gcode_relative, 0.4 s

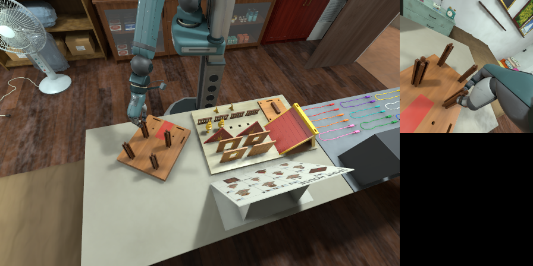R 310 574 943, -5 3 -100, 50 87 0, 6, tips 16 31 124, 16 59 126, 7 45 63. Base. Camera 168 1053 1588, -13 -53 -84, -99 12 8

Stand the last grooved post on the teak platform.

G91 G1 X0.0 Y0.0 Z0.0 A0.0 B0.0 C0.0 S12.0
M100 (thumb) -1.8 -16.3 3.2
M100 (index) -1.8 15.5 3.6
